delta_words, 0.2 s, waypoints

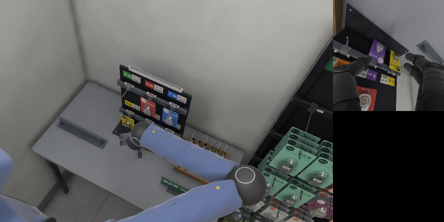R -37 1336 757, -1 84 54, -99 9 -15, 86, tips 0 -55 177, 15 54 178, -15 54 178. Base. Camera 1533, 6 82 56, 100 -8 0

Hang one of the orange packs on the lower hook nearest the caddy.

R right 36 up 7 near 16 ccw 9 tipleft 1 open 1t500500500i500501500m500500500 B500500500
